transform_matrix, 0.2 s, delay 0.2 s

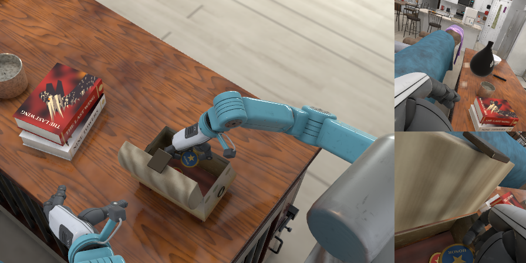R 531 -83 168, -6 -8 -99, 82 56 -10, 27, tips 16 19 107, 16 77 108, 6 45 62. L 512 238 448, 30 -77 -56, -91 -41 8, 96, tips 15 12 123, 21 -106 124, 4 -106 125. Camera 118 470 1263, 34 -47 -82, -79 -62 3
right matrix: -0.569 0.820 -0.060 0.531 0.822 0.564 -0.081 -0.083 -0.033 -0.095 -0.995 0.168; gripper: 0.027; thumb: 0.016 0.019 0.107; index: 0.016 0.077 0.108; middle: 0.006 0.045 0.062
left matrix: 0.294 -0.908 0.298 0.512 -0.486 -0.411 -0.772 0.238 0.823 0.082 -0.562 0.448; gripper: 0.096; thumb: 0.015 0.012 0.123; index: 0.021 -0.106 0.124; middle: 0.004 -0.106 0.125

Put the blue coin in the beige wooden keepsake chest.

right matrix: -0.571 0.815 -0.099 0.522 0.821 0.567 -0.068 -0.086 0.000 -0.120 -0.993 0.091; gripper: 0.012; thumb: 0.016 0.024 0.105; index: 0.017 0.071 0.107
left matrix: 0.294 -0.908 0.298 0.512 -0.486 -0.411 -0.771 0.238 0.823 0.082 -0.562 0.448
